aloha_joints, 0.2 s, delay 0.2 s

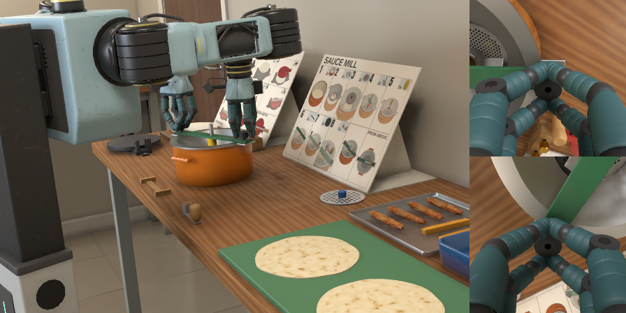R joints 91 10 -96 82 -88 84 -148, 472 24 129, 0 1 -100, 77 64 0, 0, tips 19 -2 130, 19 5 131, -19 3 130, -19 -3 130. L joints 111 59 -119 114 -85 76 151, 436 245 129, 0 0 -100, -17 99 0, 0, tips 19 3 130, 19 -4 130, -19 -3 130, -19 4 131. Torso joints 770. Base. Camera -517 -1231 490, 59 77 -25, 78 -62 -8
[1.929, 1.031, -2.072, 1.989, -1.481, 1.323, 2.638, 0.00, 0.019, 0.003, 0.130, 0.019, -0.004, 0.130, -0.019, -0.003, 0.130, -0.019, 0.004, 0.131, 1.589, 0.175, -1.679, 1.424, -1.540, 1.462, -2.584, 0.00, 0.019, -0.002, 0.130, 0.019, 0.005, 0.131, -0.019, 0.003, 0.130, -0.019, -0.003, 0.130, 0.770, 0.000, 0.000, 0.000]

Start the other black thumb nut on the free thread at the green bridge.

[1.911, 1.037, -2.050, 1.984, -1.484, 1.334, 2.129, 0.00, 0.018, -0.010, 0.122, 0.019, 0.017, 0.117, -0.019, 0.019, 0.116, -0.019, -0.020, 0.115, 1.590, 0.171, -1.683, 1.418, -1.539, 1.462, -2.082, 0.00, 0.018, 0.010, 0.123, 0.019, -0.015, 0.119, -0.019, -0.015, 0.120, -0.019, 0.015, 0.119, 0.770, 0.000, 0.000, 0.000]
